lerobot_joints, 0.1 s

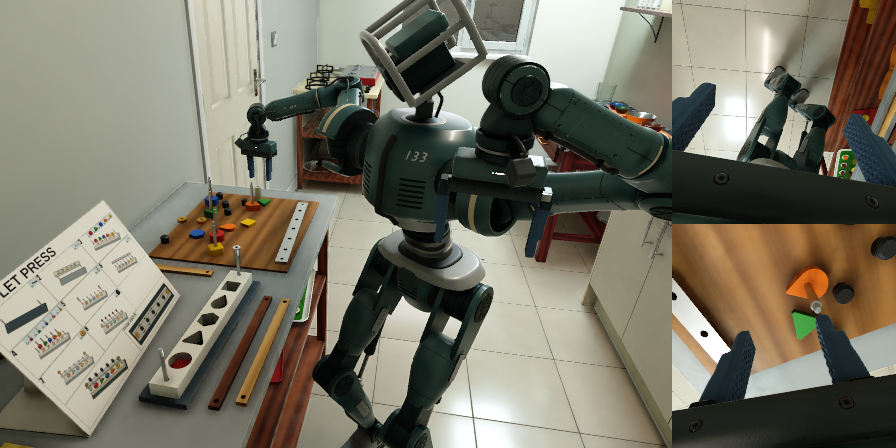R joints 77 141 -94 104 -82 75 -65, 48 -632 139, 1 1 -100, 45 -89 -1, 53. L joints 157 66 -120 104 -57 115 -111, 336 351 425, 0 0 -100, 50 -86 0, 110. Torso joints 394. Base. Camera 874 622 740, -61 -64 -47, -74 68 3
{"right_j1.pos": 76.6, "right_j2.pos": 140.8, "right_j3.pos": -94.1, "right_j4.pos": 104.3, "right_j5.pos": -81.9, "right_j6.pos": 75.3, "right_j7.pos": -64.9, "right_grip.pos": 48, "left_j1.pos": 156.6, "left_j2.pos": 65.6, "left_j3.pos": -120.0, "left_j4.pos": 103.8, "left_j5.pos": -56.8, "left_j6.pos": 114.9, "left_j7.pos": -111.3, "left_grip.pos": 100, "t1.pos": 393.9, "forward.pos": 0.0, "left.pos": 0.0, "turn_left.pos": 0.0}

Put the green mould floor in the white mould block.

{"right_j1.pos": 78.9, "right_j2.pos": 138.2, "right_j3.pos": -100.3, "right_j4.pos": 95.1, "right_j5.pos": -82.5, "right_j6.pos": 71.8, "right_j7.pos": -72.1, "right_grip.pos": 48, "left_j1.pos": 156.6, "left_j2.pos": 65.7, "left_j3.pos": -120.1, "left_j4.pos": 103.8, "left_j5.pos": -56.9, "left_j6.pos": 114.9, "left_j7.pos": -111.3, "left_grip.pos": 100, "t1.pos": 393.9, "forward.pos": -0.2, "left.pos": 0.0, "turn_left.pos": 0.0}
